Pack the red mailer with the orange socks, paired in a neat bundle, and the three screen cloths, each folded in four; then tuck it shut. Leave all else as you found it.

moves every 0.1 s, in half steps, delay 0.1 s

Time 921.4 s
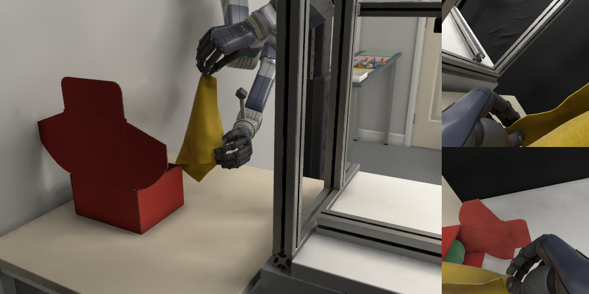C520 R492548518441575531435479427000t515542622i521556625m505556625r487552622l472554609e515548588 L496597511422514439439500579000t515458622i521445625m504442625r487447622l472445609e544541614

hold
L502498503500502500500
R502498508501498497500t501507498 L507496508500512500500t501495499i499504499m500501500
R501498513500494496500 L511496512499524498500e551538529
R501498518500492496500 L515496514499528498500t501494498e570552530
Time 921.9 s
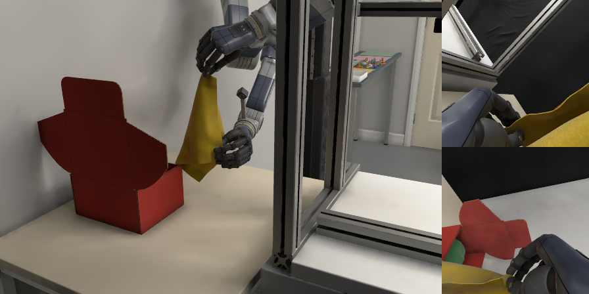C520 R492548518442575531435480427000t515542622i521556625m505556625r487552622l472554609e515548588 L496597512420514442442500581000t515458622i521445625m504442625r487447622l472445609e546543616

R501498518500494496500t501506498 L515494514501530497500i500506499m500502500r500501500l500501500
R501496518500494496500l500499500 L514494513501530497500t501494498
R500498516500494496500 L513494511499530498500i500506498l500502500
R498498517502494495500 L513496511500530500500t501493498i500506498r500502500
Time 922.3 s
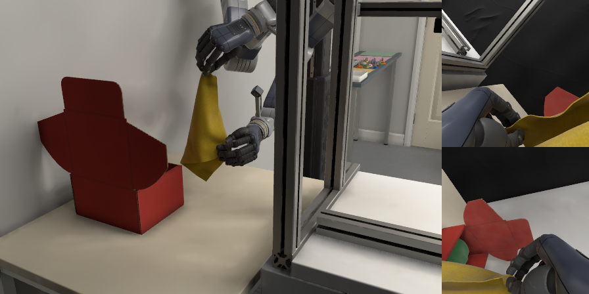C520 R492548522443577527438482423000t516542623i521556625m505556625r487552622l472554609e514551591 L499596515409516462461501592000t515458623i521445626m504444625r487447622l472445609e563554621

R498498517502494495500 L514496513501530497500
R500498516500494496500 L514496513501528497500m500501499
R500496516500492496500 L512494514501528497500m500502499l500501500
R498498517500492496500 L511494512501530497500i499507497
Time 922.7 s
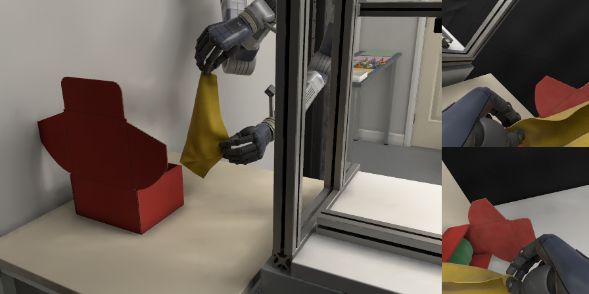C520 R492548525445579525442484420000t516542623i521556625m505556625r487552622l472553609e513553593 L501596519403518483482501598000t515457623i522445626m504444625r487449622l472447609e586566615

R498498517500494496500 L509490511500530500500t501493498
R500498516502494495500 L506490510500530500500
R499498519502494495500 L507494512499530498500
R497496520500494496500 L508496514501530497500i499507498
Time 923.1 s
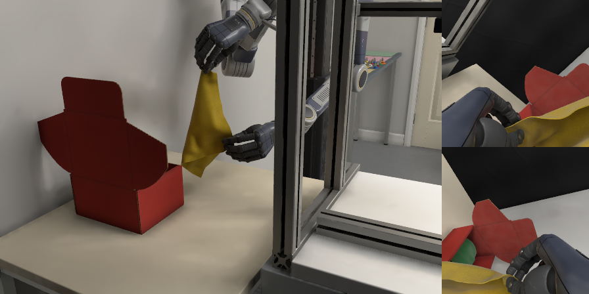C520 R492547528446581522446487417000t516542623i521556625m505556625r487552622l472553609e512555596 L503594521402519504504501600000t515457623i521445625m504445624r487449622l472448609e603570604

R498496517500494496500 L509496516501530497500
R498498517499494494500 L509496516501530497500
R498498517499494494500 L510496513501530497500t501493497r500501500
R496498514500496496500 L508492507499520494500t501492497l500501500
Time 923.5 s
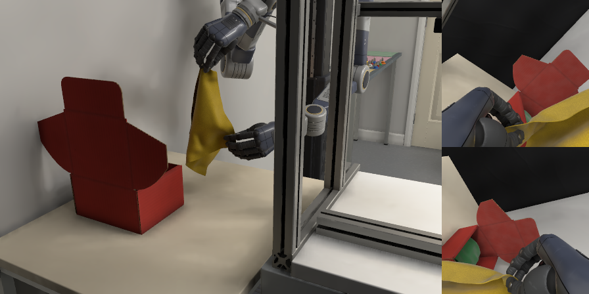C520 R491547531449584520449489415000t516542623i521556625m505556625r487552622l472553609e511557598 L505593525406521526526501596000t515457623i521445626m504445624r487449622l472448609e603571601

R493500508500496496500 L509488500495508491500
R490500506500498496500 L509486495493504488500
R490498506500498496500 L509484495492504486500
R488498507499498494500 L509482492490502483500
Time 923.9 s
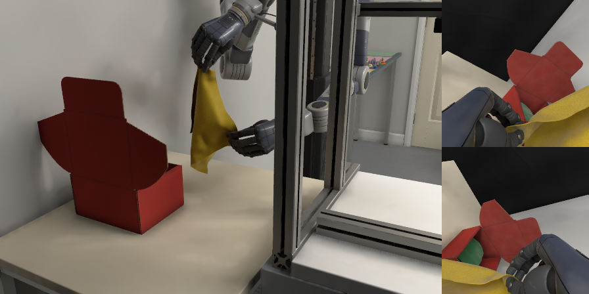C520 R490547533451585518451490413000t516542623i521556625m505556625r487552622l472553609e511558600 L507592525410527534536501593000t515457623i521445626m504445624r487450622l472448609e602571598

R486500508499496494500 L511482491490502483500
R486500508499496494500 L509480492489504481500
R486502508499498494500 L510478490491504480500
R486504508498496492500 L510478490490504478500
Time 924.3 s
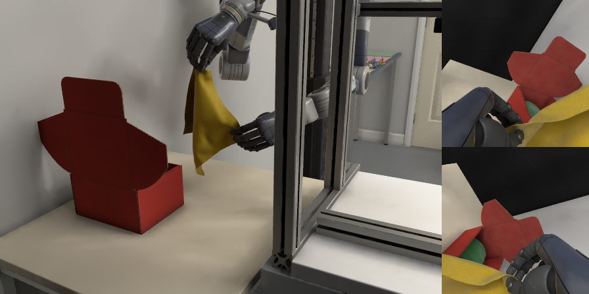C520 R487547534455588516453492412000t516542623i521556625m505556625r487552622l472553609e509559601 L510589523415542533538503593000t515457623i521445626m504445624r487450622l472449609e602571597

R483504507498496492500 L511478491487506477500
R483506507498496492500 L509476492487506477500
R486508508498496492500 L510476490487504477500
R486510508498496492500 L510476490487504477500
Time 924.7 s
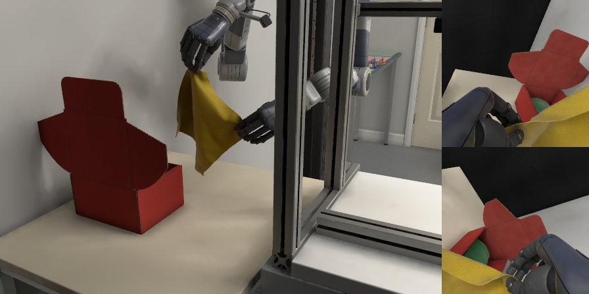C520 R484549534460590514455494411000t516542623i521556625m505556625r487552622l472553609e508560602 L512584520425558532542503591000t515457623i521445626m504445624r487450622l472449609e602572593

R486510508498496492500 L508476491488506475500
R485514506498496492500 L507476492488506475500
R487516505498496492500 L507476492486504476500
R488516507498496492500 L507478492486504476500
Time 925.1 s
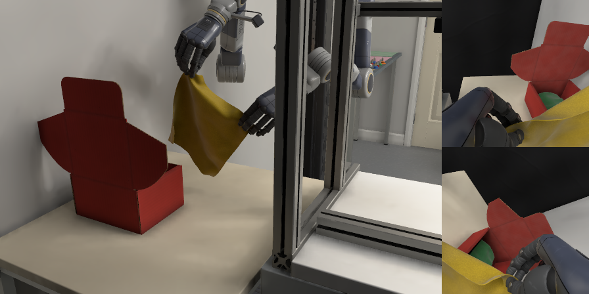C520 R481552535465593512457495410000t516542623i521556625m505556625r487552622l472553609e507562605 L515580518438573529545504589000t515457623i521445626m504445624r487450622l472449609e602572586

R490518506498496492500 L506478494486504476500
R489520504498496492500 L506478494486506476500
R490522506500496491500 L503480494489506476500
R493522504500496491500 L503482494489504476500
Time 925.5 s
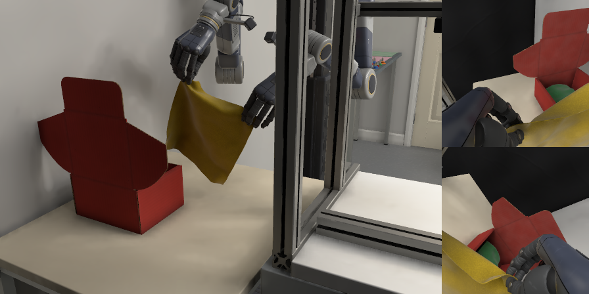C520 R479556536470595509460497408000t516542623i521556625m505556625r487552622l472553609e506563608 L517576515454586522549504587000t515457623i521445626m504445624r487450622l472449609e601571577

R494522501498496492500 L503484496487504477500
R492522502498496492500 L501484497488504479500
R493522504499498494500 L501484497488504479500e492486454
R495522503499498494500 L501486497488504479500e492486457
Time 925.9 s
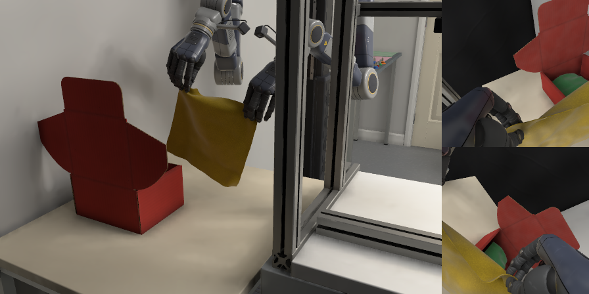C520 R477561536476597508463498407000t516542623i521556625m505556625r487552622l472553609e505565611 L518573513470594516552503585000t515457623i521445626m504445624r487450622l472449609e598569569

R497520502499496494500 L501486497491504480500
R497520502499496494500 L499488498493504483500
R497518502497498495500 L499490498492504486500
R497516504498498497500 L500490500492502486500
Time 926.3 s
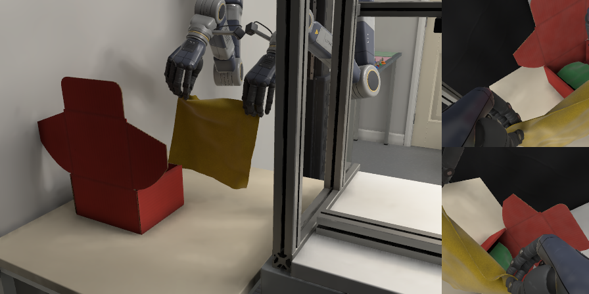C520 R476566536481598507465500406000t516542623i521556625m505556625r487552622l472553609e505566614 L518570512484598509555501584000t515457623i521445626m504445624r487450622l472449609e596566561

R499512503498498497500 L500490500493502488500
R499508503 L500494500496502493500
hold
hold
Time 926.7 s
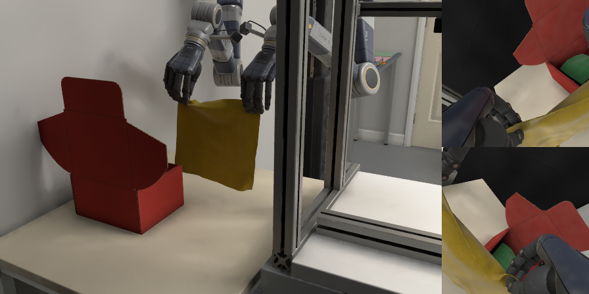C520 R476569536483598505466499406000t516542623i521556625m505556625r487552622l472553609e505567616 L518569511493600505556500583000t515457623i521445626m504445624r487450622l472449609e594564557

R501498502500500500500
hold
hold
hold
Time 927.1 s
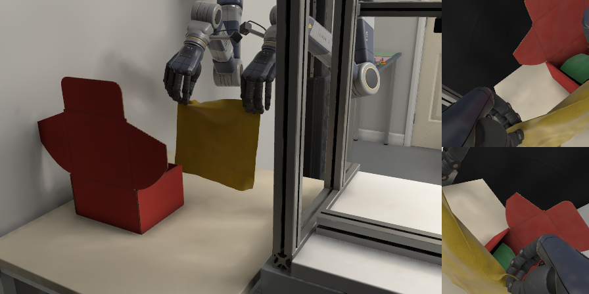C520 R476569536483598506466500406000t516542623i521556625m505556625r487552622l472553609e505567616 L518569511493600505556500583000t515457623i521445626m504445624r487450622l472449609e594564557

hold
hold
hold
hold
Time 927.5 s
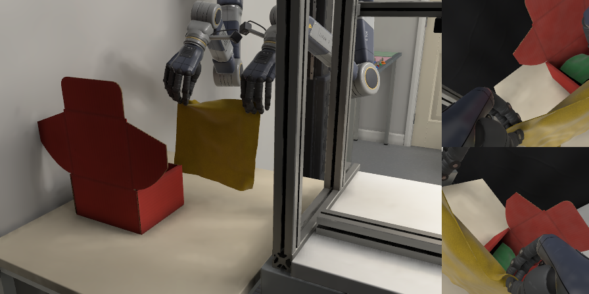C520 R476569536483598506466500406000t516542623i521556625m505556625r487552622l472553609e505567616 L518569511493600505556500583000t515457623i521445626m504445624r488450622l472449609e594564557

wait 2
R499500503498502488500 L501498502501500497500
R495498503495504475500 L501498502503500496500
R493498504493504472500 L501498502505500497500
R493500504493506472500 L501500502505500497500
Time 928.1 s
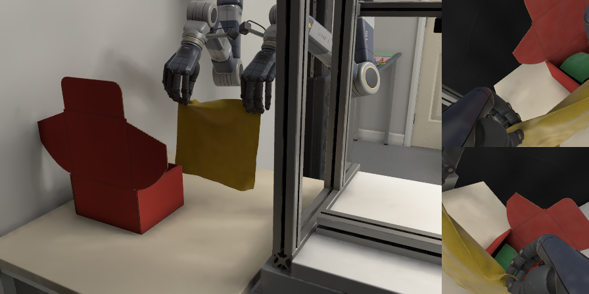C520 R476569536492600504465501406000t516542623i521556625m505556625r487552622l472553609e505567615 L518569511494600506556498583000t515457623i521445626m504445624r487450622l472449609e594564556

R496500505494506473500 L501500502503500498500
R496498505494506473500 L501498502503500498500
R496498505493504472500 L501498502505500497500
R495500503493504472500 L500498500504500495500
